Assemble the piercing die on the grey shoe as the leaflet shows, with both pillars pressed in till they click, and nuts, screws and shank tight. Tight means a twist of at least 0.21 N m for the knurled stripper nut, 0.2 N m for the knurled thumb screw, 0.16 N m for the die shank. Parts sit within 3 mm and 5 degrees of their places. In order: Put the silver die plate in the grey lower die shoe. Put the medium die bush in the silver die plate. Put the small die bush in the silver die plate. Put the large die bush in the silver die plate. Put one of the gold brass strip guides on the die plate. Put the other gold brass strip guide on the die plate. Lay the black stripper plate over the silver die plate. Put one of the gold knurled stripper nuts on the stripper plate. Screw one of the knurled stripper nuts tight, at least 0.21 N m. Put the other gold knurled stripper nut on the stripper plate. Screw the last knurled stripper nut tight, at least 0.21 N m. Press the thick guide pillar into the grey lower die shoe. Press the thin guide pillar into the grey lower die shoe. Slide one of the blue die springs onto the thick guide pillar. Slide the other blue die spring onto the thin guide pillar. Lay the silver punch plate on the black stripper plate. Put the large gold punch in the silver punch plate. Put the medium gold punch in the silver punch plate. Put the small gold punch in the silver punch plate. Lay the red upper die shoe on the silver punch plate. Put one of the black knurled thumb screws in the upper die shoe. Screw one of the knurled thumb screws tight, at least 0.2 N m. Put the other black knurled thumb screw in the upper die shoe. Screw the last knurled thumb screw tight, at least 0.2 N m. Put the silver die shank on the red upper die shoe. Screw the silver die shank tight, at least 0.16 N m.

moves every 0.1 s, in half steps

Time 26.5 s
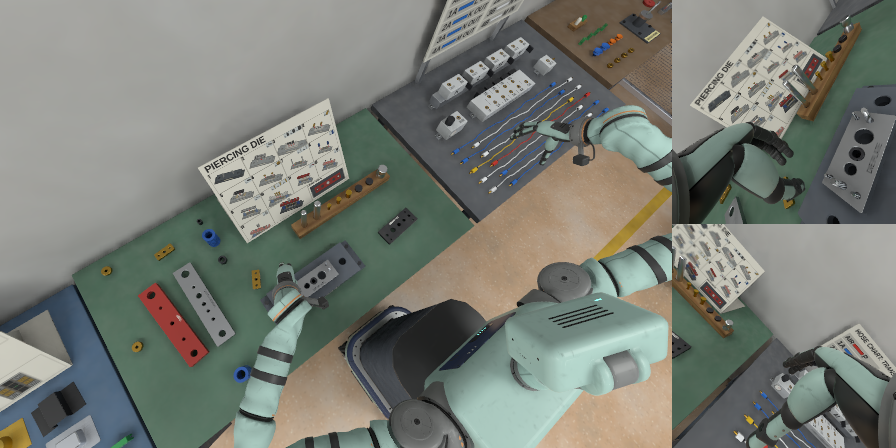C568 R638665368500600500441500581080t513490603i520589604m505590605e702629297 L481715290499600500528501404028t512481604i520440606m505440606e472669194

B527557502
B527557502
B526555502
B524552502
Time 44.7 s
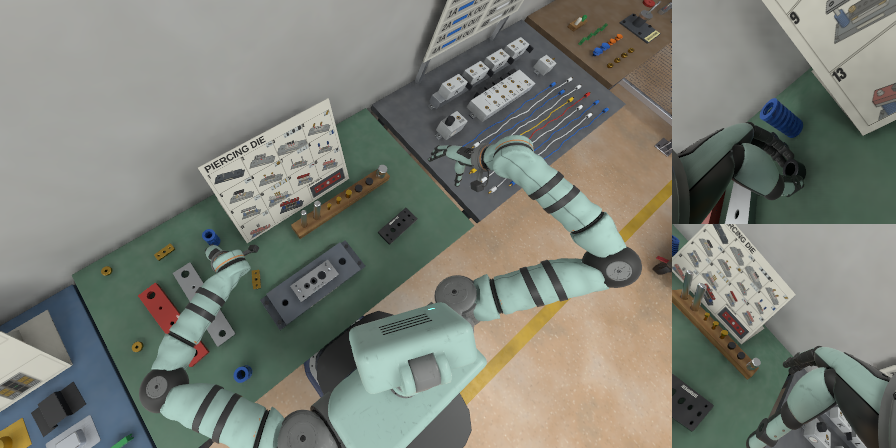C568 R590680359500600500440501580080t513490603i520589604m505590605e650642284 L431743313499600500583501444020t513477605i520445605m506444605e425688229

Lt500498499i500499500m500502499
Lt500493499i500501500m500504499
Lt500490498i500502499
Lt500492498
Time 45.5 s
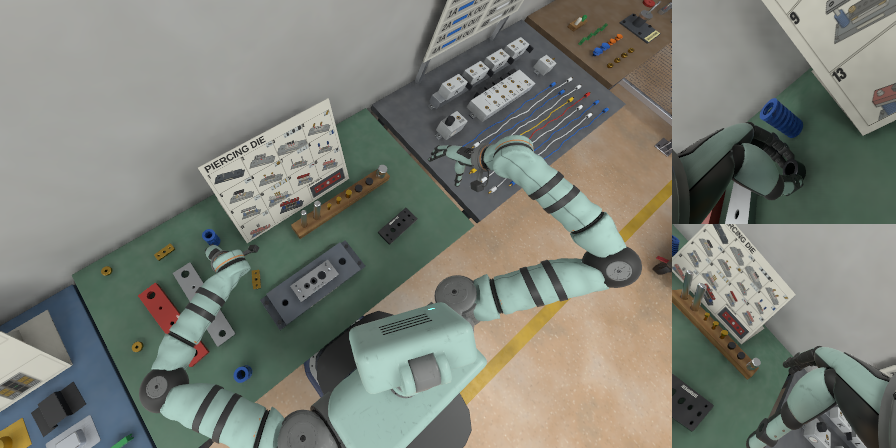C568 R590680359500600500440501580080t513490603i520589604m505590605e650642284 L431743313499600500583501444019t513476604i520445605m505445606e425688229

L504470496
L518454494500504498500
L536446490500510498500
L560446487500516500500t501491498
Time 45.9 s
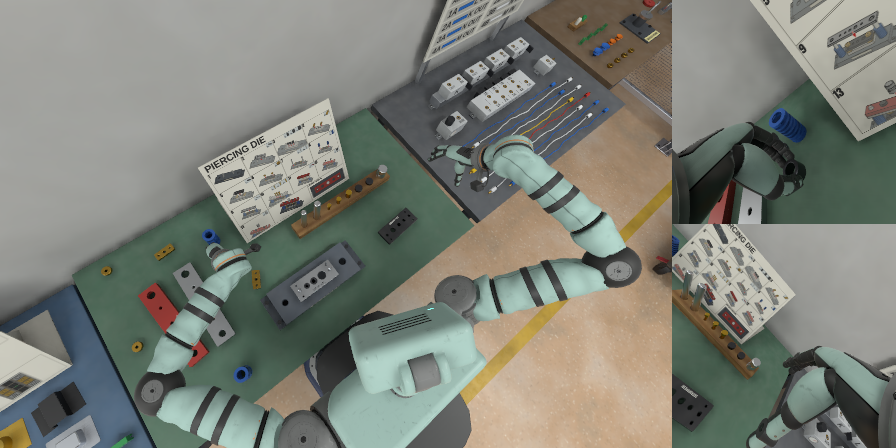C568 R590680359500600500440501580080t513490603i520589604m505590605e650642284 L435734312500600501581501441019t513476604i520445605m505445605e425683228

L580452483500520500500t501490498i500504499m500505498
L590460483498524500500t501489497i500505499m500506498
L594468483498526500500
L596476481500524498500
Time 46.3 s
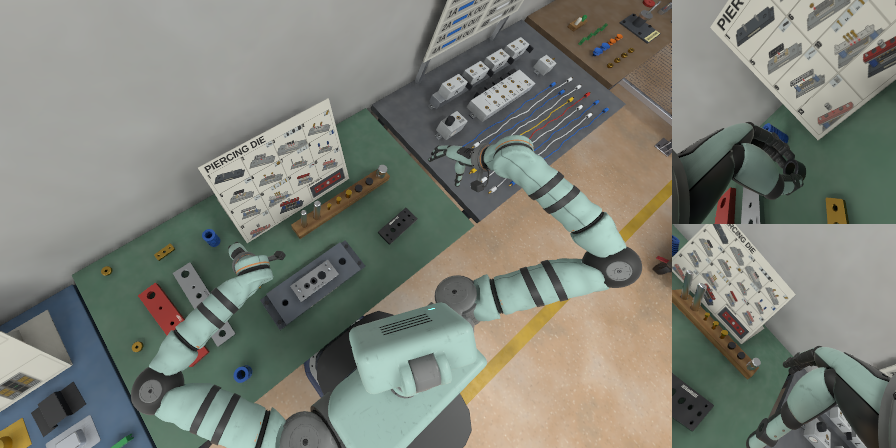C568 R590680359500600500440501580080t513490603i520589604m505590605e650642284 L454726308499600500570501428018t513476604i520445605m505445605e426678230

L598482479500524498500
L600486479498526498500
L598488479498526498500
L598492479500526498500
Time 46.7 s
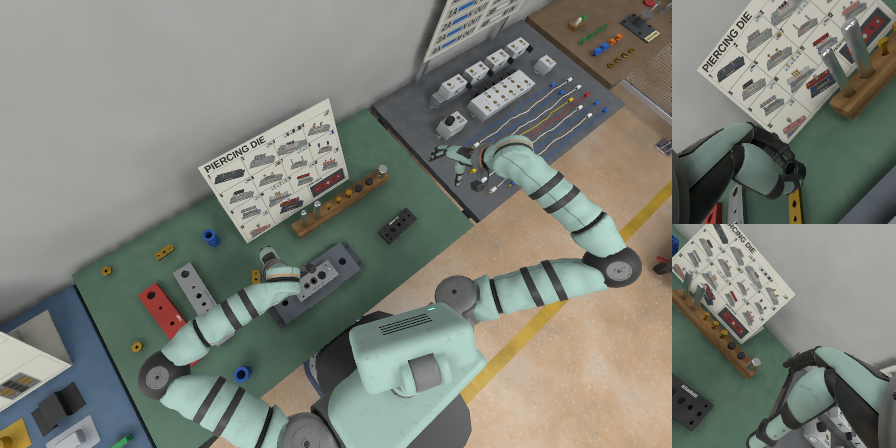C568 R590680359500600500440501580080t513490603i520589604m505590605e650642284 L475723304499600500555501416018t513476604i520445605m505445605e430675237

L598496481500526500500
L598502481498526500500
L596508479498526498500
L584514481500522498500e536518548
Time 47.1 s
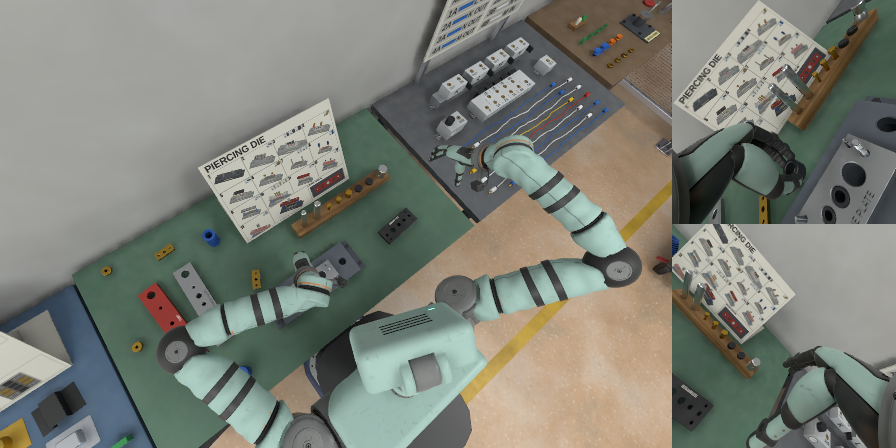C568 R590680359500600500440501580080t513490603i520589604m505590605e650642284 L497724301499600500537500407018t513476604i520445605m505445605e437673249

L568520485500518498500e530524540
L544524488500512498500
L522522492500506498500
L508512496
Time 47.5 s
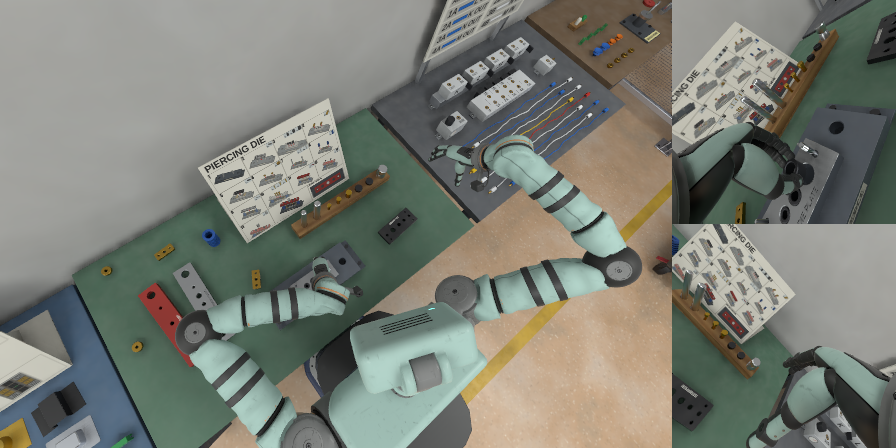C568 R590680359500600500440501580080t513490603i520589604m505590605e650642284 L508729299500600500528500404018t513476604i520445605m505445605e443677255

L502502496
hold
hold
L502498498
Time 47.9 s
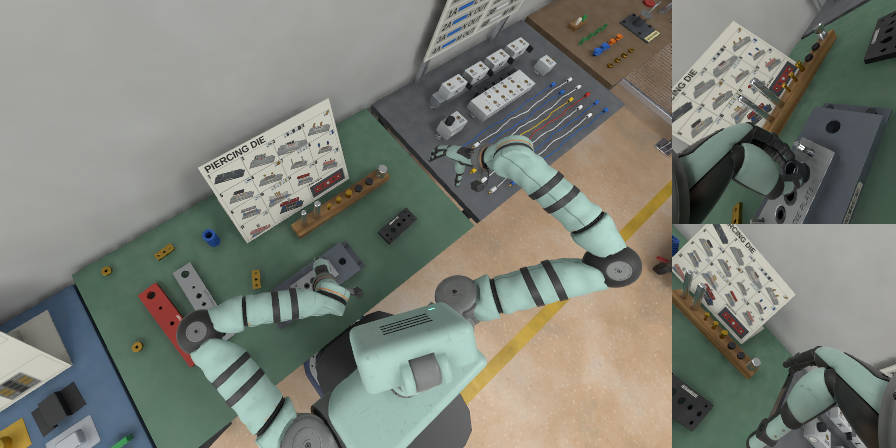C568 R590680359500600500440501580080t513490603i520589604m505590605e650642284 L508730298500600500528500404018t513476604i520445605m505445605e443678256

L502500498
L502504496502500502500
L500508496
L500510498
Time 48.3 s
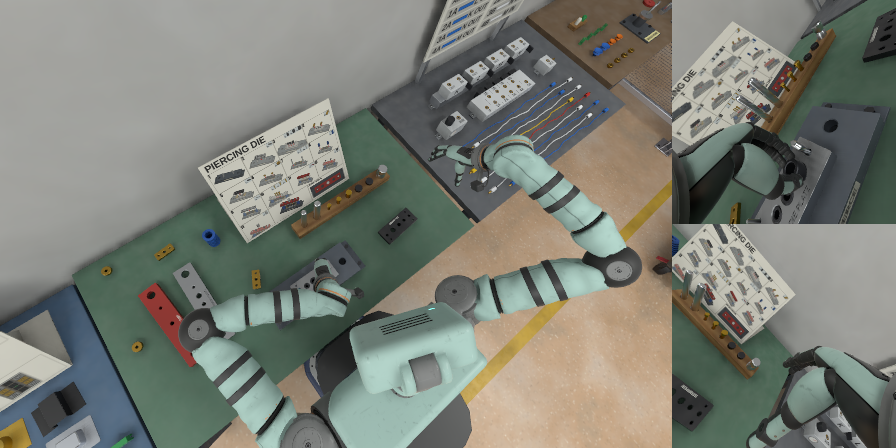C568 R590680359500600500440501580080t513490603i520589604m505590605e650642284 L509731298499600500528501404018t513476604i520445605m505445605e443678256

L500510498
hold
L500500496
hold
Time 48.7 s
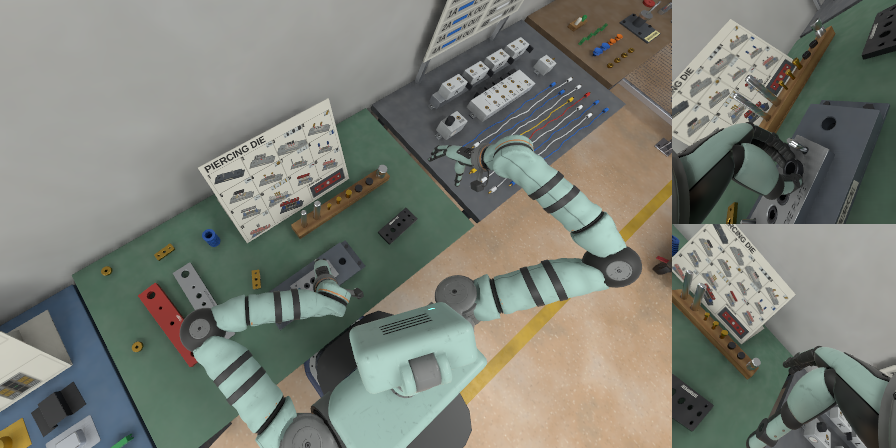C568 R590680359500600500440501580080t513490603i520589604m505590605e650642284 L509733298499600500528501404018t513476604i520445605m505445605e443680257

hold
Lt500493498i499504499m500505498
L500494498t500498500i500501500m500502500
Lt500501500i500499500m500499500
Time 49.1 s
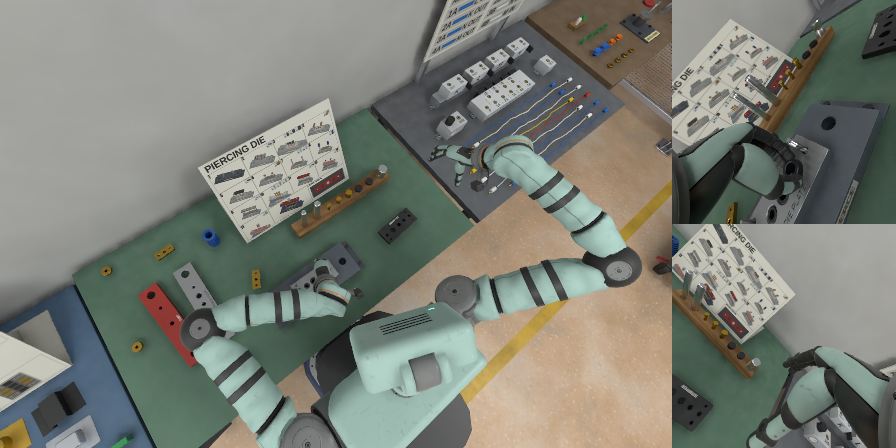C568 R590680359500600500440501580080t513490603i520589604m505590605e650642284 L509733299499600500528501404019t513476605i520445605m505445606e443680257

Lt500501500i500498500m500498500
Lt500501500i500498500m500498500
Lt500502500i500497500m500498500
Lt500505500i500495500m500495500
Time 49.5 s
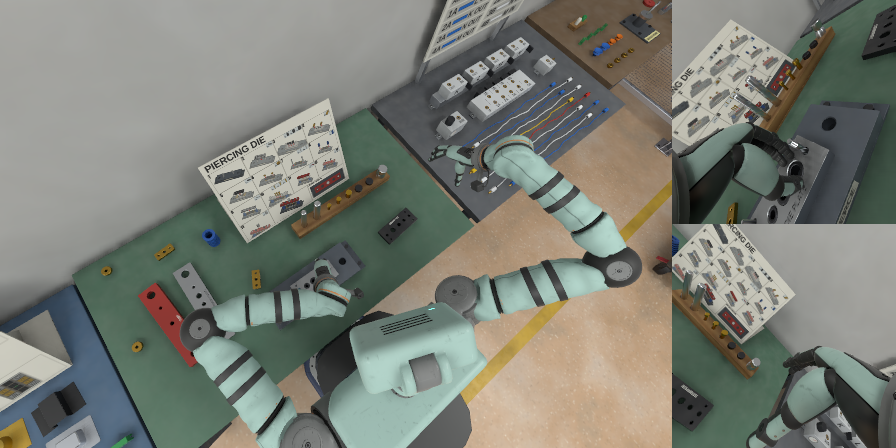C568 R590680359500600500440501580080t513490603i520589604m505590605e650642284 L509733299499600500528501404023t513478605i520443606m505443606e443680257

Lt500505500i500495500
Lt500504500
hold
L498494496t500502500
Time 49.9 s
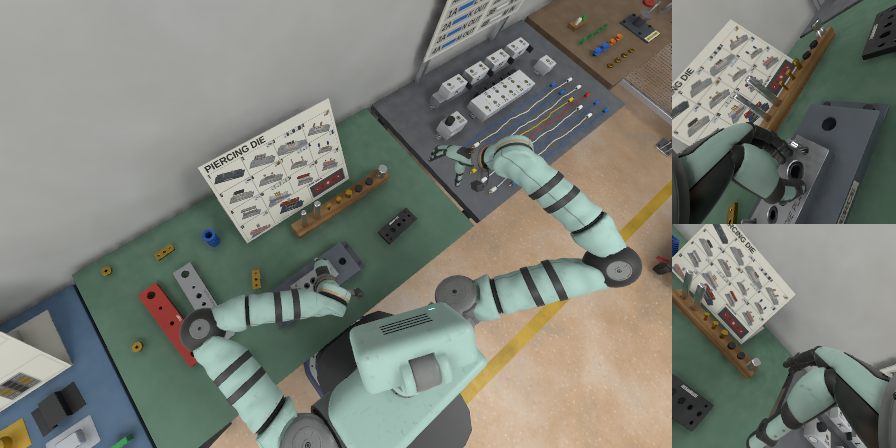C568 R590680359500600500440501580080t513490603i520589604m505590605e650642284 L509733299499600500528501404032t513483605i520438606m505438606e443680257

L492482498t500503500i500497500m500497500
L480468500
L454460506500496500500
L426458509500492500500
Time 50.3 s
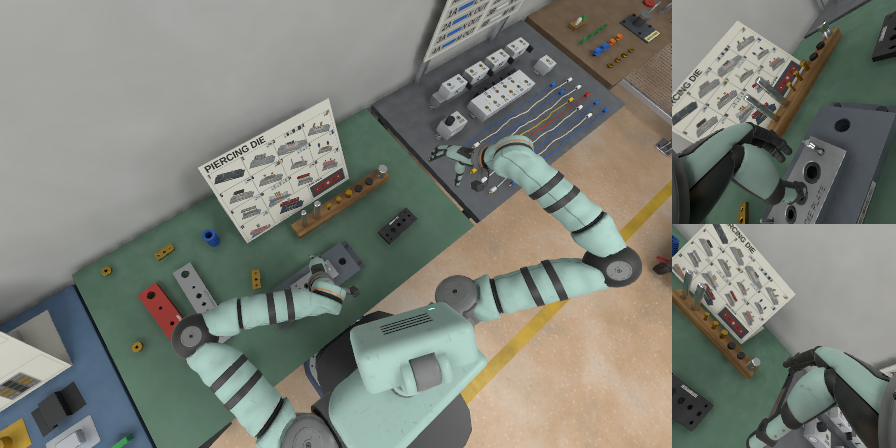C568 R590680359500600500440501580080t513490603i520589604m505590605e650642284 L503727299499600500529500404037t513485605i520435606m505435606e440676252

L408464513500490500500t500501500
L402474513500490500500e455510434
L400480515500490500500e461514436
L398484515500488500500e467514440
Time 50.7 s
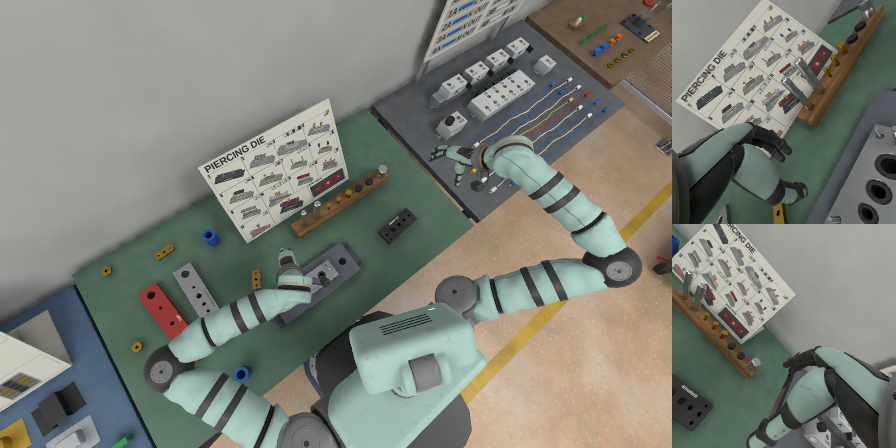C568 R590680359500600500440501580080t513490603i520589604m505590605e650642284 L482721303500600500536500407038t513486605i520435606m505435606e429677237

L398488515500488500500
L398490515500490500500
L398492515502490502500
L398496515502488502500
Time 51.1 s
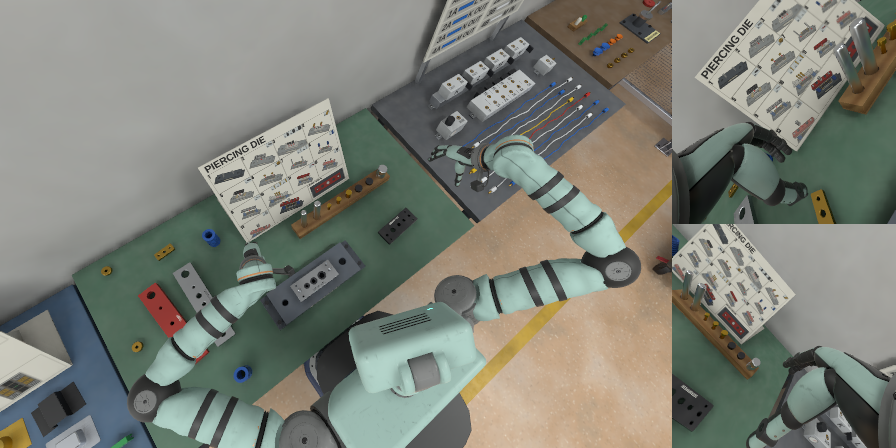C568 R590680359500600500440500580080t513490603i520589604m505590605e650642284 L459720307500600500544500410038t513486605i520435606m505435606e424679226

L398498515500488500500
L398500515500490500500
L398502515502490502500
L398504515502488502500
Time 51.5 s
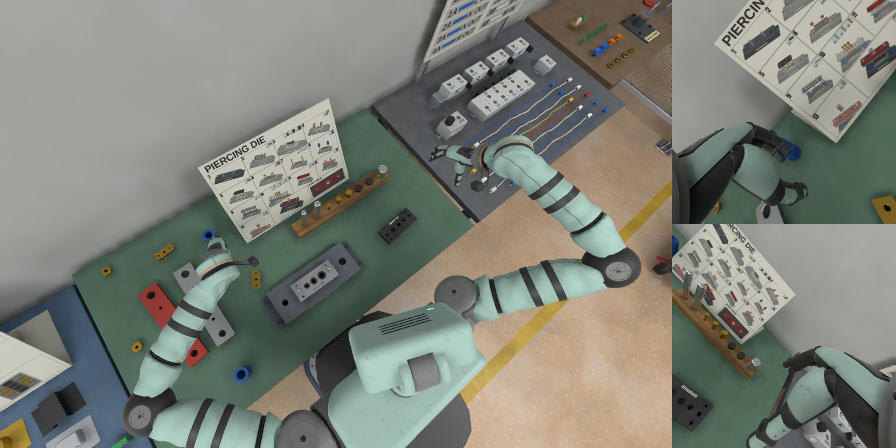C568 R590680359500600500440500580080t513490603i520589604m505590605e650642284 L437720310500600500551499414038t513486605i520435606m505435606e422682220

L400506515502488502500
L400508517502490502500
L400512517500490502500
L402518515500488502500
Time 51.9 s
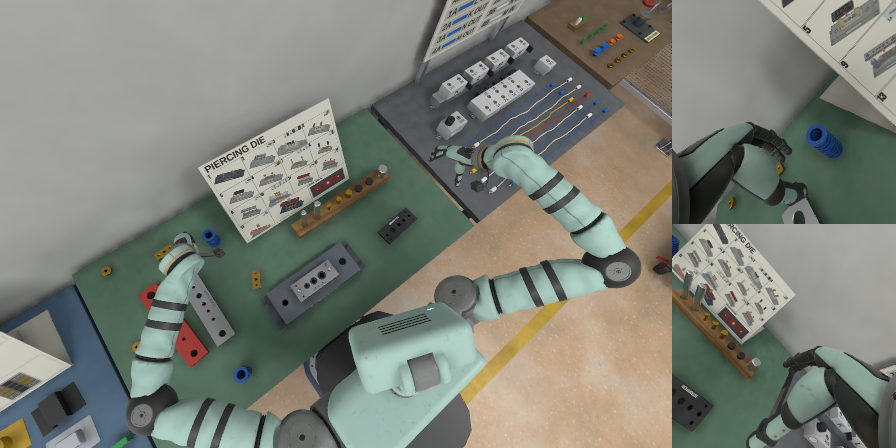C568 R590680359500600500440500580080t513490603i520589604m505590605e650642284 L414723314500600499558499418038t513486605i520435606m505435606e423685221

L402522515502488502500
L404526515502490502500
L414534515502492502500
L428542513502492502500
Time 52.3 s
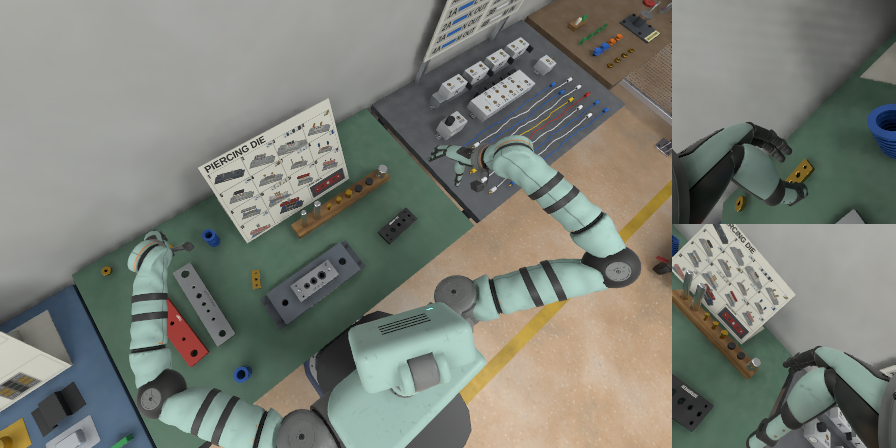C568 R590680359500600500440500580080t513490603i520589604m505590605e650642284 L393729318501600500564499423038t513486605i520435606m505435606e425689227

L452542508500494502500
L478534504
L494518502
hold
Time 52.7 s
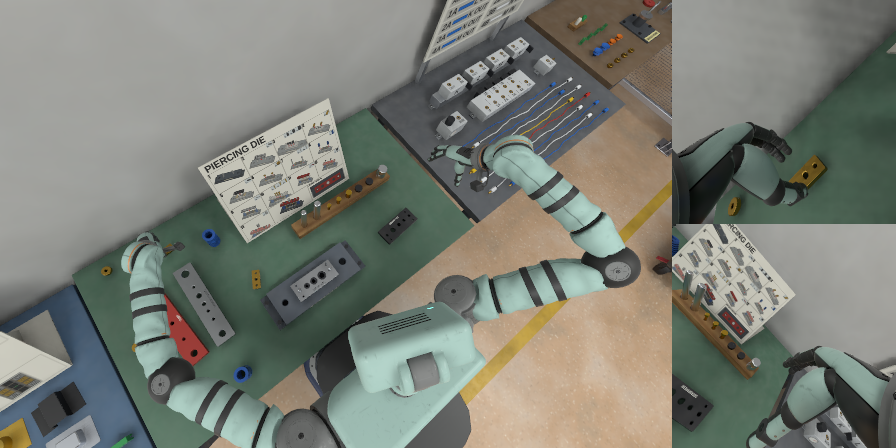C568 R590680359500600500440501580080t513490603i520589604m505590605e650642284 L385737319500600499566499425038t513486605i520435606m505435606e426693232

hold
hold
hold
hold
L504496498
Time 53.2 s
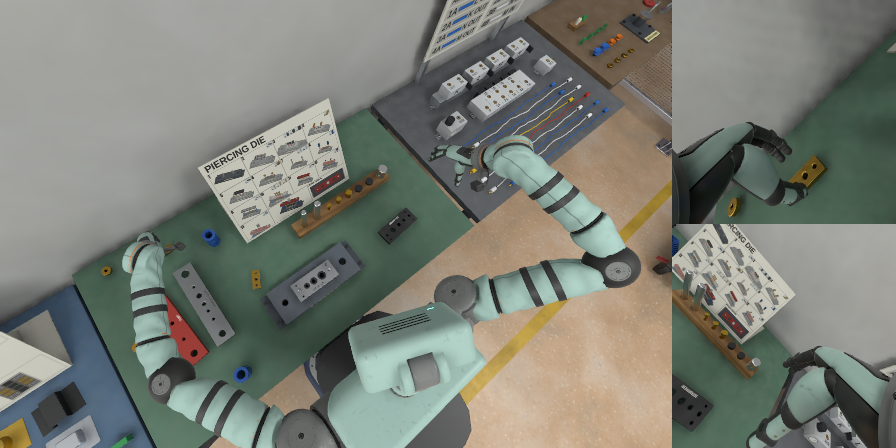C568 R590680359500600500440501580080t513490603i520589604m505590605e650642284 L385737319500600499566500425038t513486605i520435606m505435606e426693232

hold
L502496498
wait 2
L500506496502498500500
L500514494t500497500i499504500m500504500
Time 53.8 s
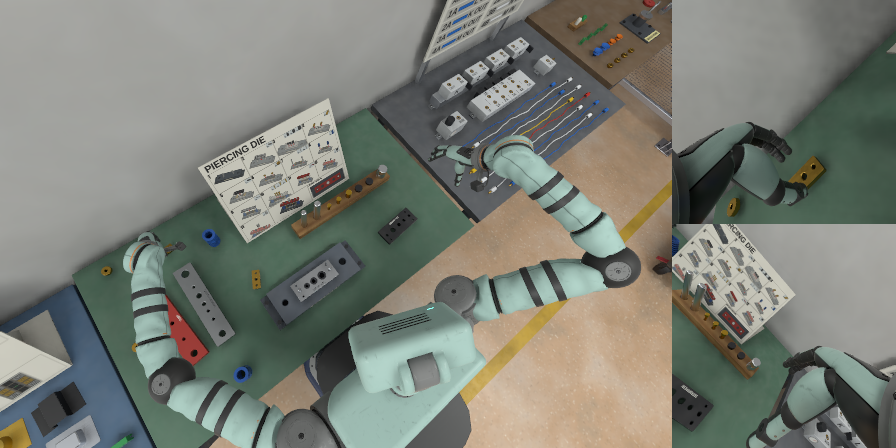C568 R590680359500600500440501580080t513490603i520589604m505590605e650642284 L386738319500600500566500425038t513486605i520435606m505435606e426694231

L500522496i499502499m500502499
L500528496t500491498i499505499m500505498
L500526496t500498500i500501500m500502500
L502518498t500494499i500503500m500504500
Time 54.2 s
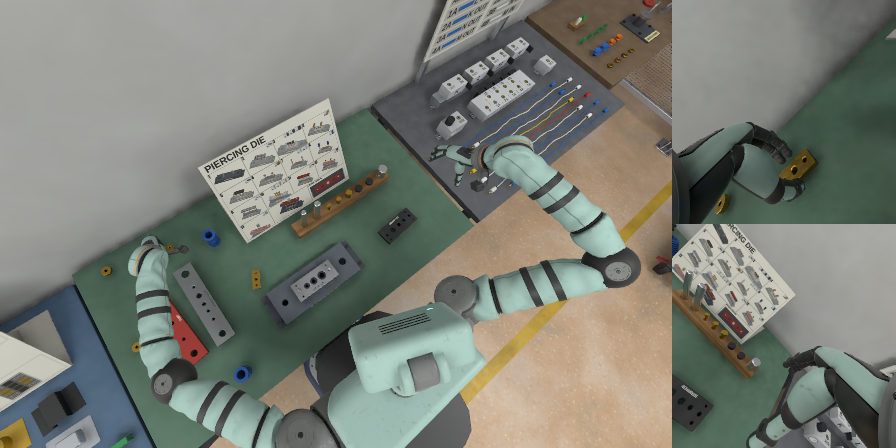C568 R590680359500600500440501580080t513490603i520589604m505590605e650642284 L385744319500600500566500425028t513480604i519439605m505439604e427697231

Lt500502501i501500501m500500501
hold
Lt500500501i500502500m500502500
Lt500495500i500506500m500505500
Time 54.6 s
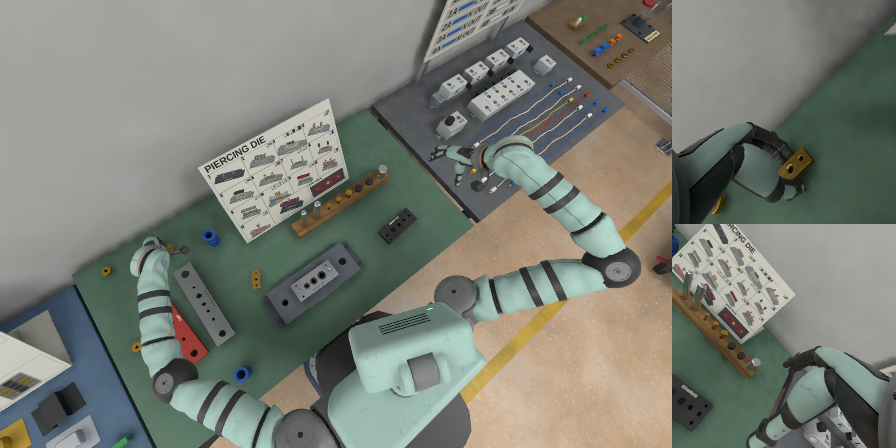C568 R590680359500600500440501580080t513490603i520589604m505590605e650642284 L386745319500600500566500425028t513481605i520440606m505441605e427697231

hold
Lt500494500i500506500m500505500
Lt500498500i500502500m500501500
Lt500492498i499504499m500503499
Lt501486495i499506497m500506497
Lt502483494i499508497m500508496
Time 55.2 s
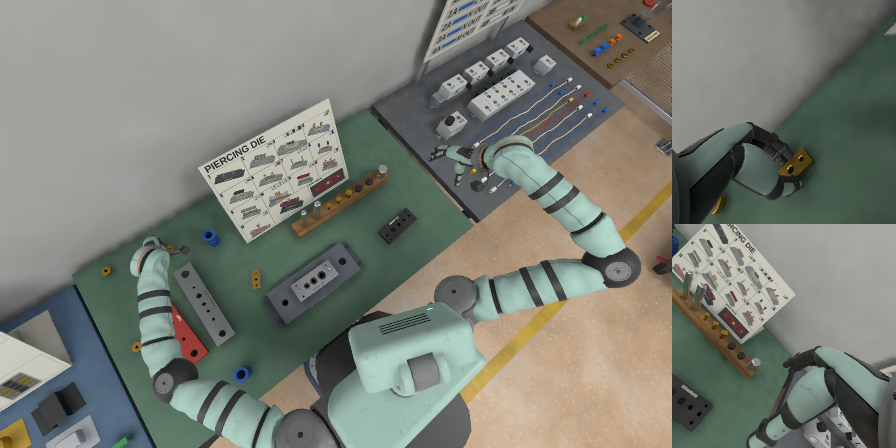C568 R590680359500600500440501580080t513490603i520589604m505590605e650642284 L386745319500600500566500425020t513477604i520445605m506445605e427697231

hold
Lt502483495i499509498m499508497
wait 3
L502482498
L506464496500502500500
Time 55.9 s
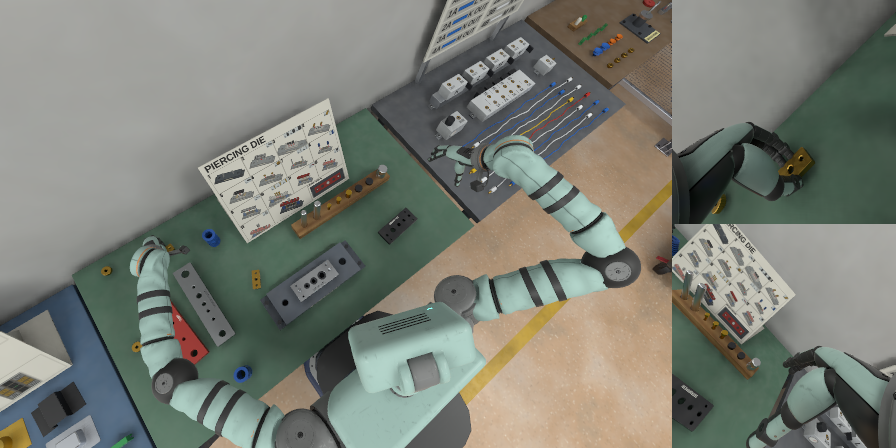C568 R590680359500600500440501580080t513490603i520589604m505590605e650642284 L386744319500600500566500425019t513476604i520445605m505445605e427697231

L520446490500508500500
L536432486500516500500
L558430481500526500500e486466460
L576438475500534498500
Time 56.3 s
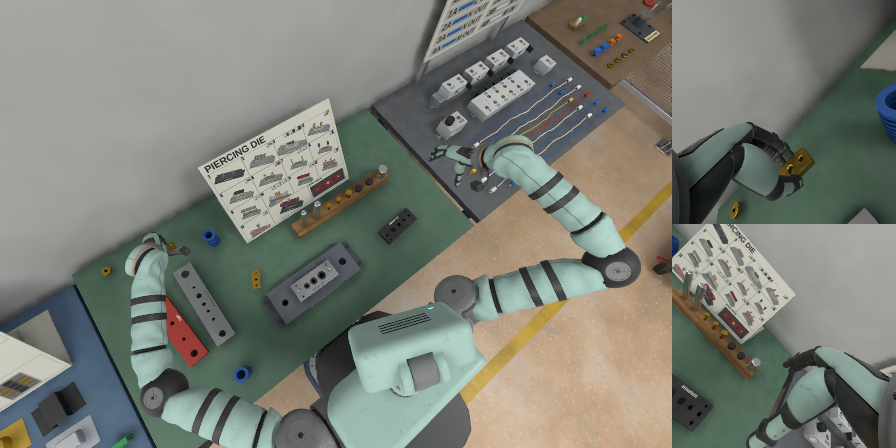C568 R590680359500600500440501580080t513490603i520589604m505590605e650642284 L393731317499600501557501418019t513476604i520445605m505445605e424691224

L582448471500538498500
L584458471500538498500
L584464473498538498500
L586470473498538498500
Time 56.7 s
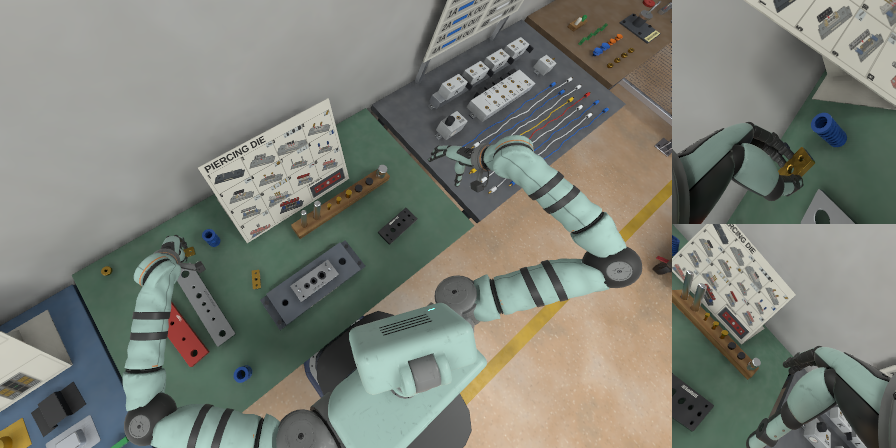C568 R590680359500600500440501580080t513490603i520589604m505590605e650642284 L411722311499600501532501405019t513476604i520445605m505445605e421687215

L586474473500540498500
L586476471500540498500
L586480471498538498500
L584482473498538498500
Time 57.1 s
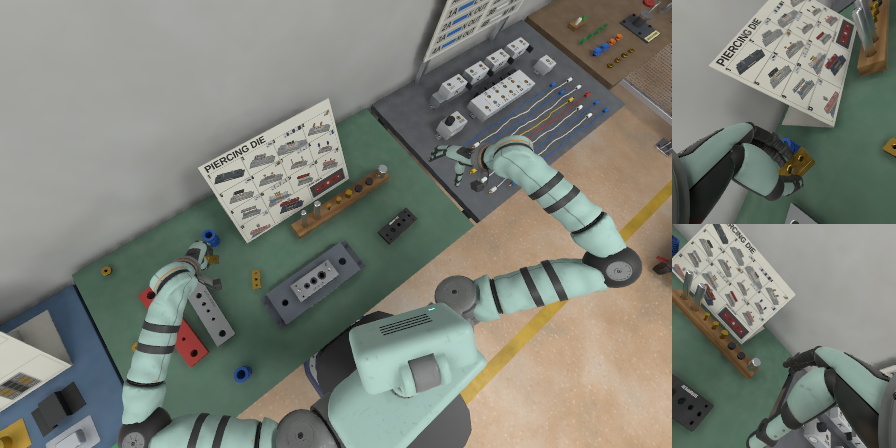C568 R590680359500600500440501580080t513490603i520589604m505590605e650642284 L430717305499600501504501400019t513476604i520445605m505445605e421685209

L584484473498540498500
L584488473500540498500
L586490473500538498500
L586492471498538498500
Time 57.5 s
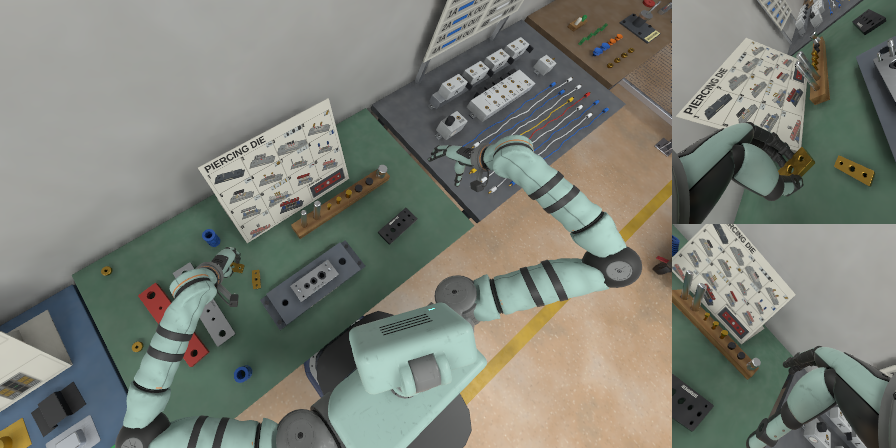C568 R590680359500600500440501580080t513490603i520589604m505590605e650642284 L449715300499600501475501403019t513476604i520445605m505445605e421684208

L586492473498540498500
L586494473500540498500
L586498473500538498500
L586502473498538498500
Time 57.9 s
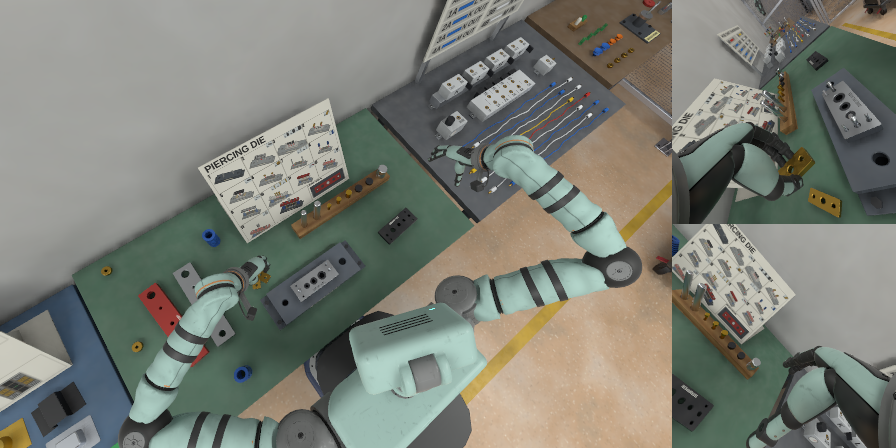C568 R590680359500600500440501580080t513490603i520589604m505590605e650642284 L467715294499600501448500415019t513476604i520445605m505445605e421685211

L584506473498540500500
L584510473500540500500
L578518473500536498500
L568524477500530498500
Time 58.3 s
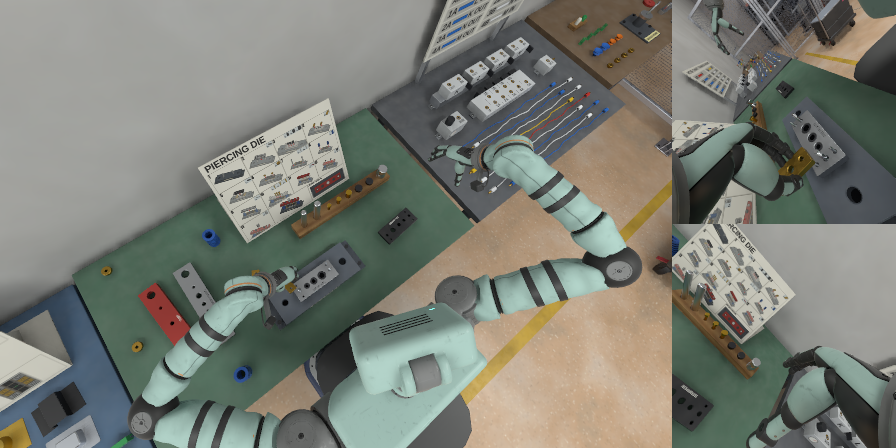C568 R590680359500600500440501580080t513490603i520589604m505590605e650642284 L485718289499600500426500433019t513476604i520445605m505445605e422689219

L546528484500520498500
L524526490500512498500
L510514494
L504502496
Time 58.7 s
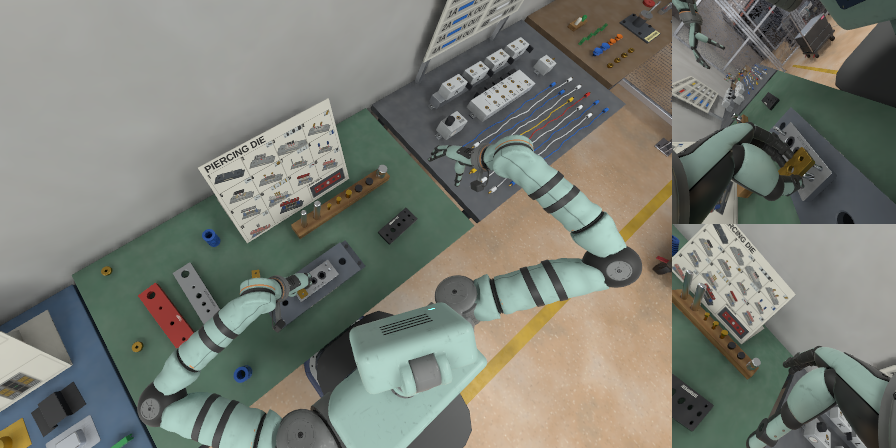C568 R590680359500600500440501580080t513490603i520589604m505590605e650642284 L492723287500600500419500441019t513476604i520445605m505445605e423693222

hold
hold
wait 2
L498496498
hold
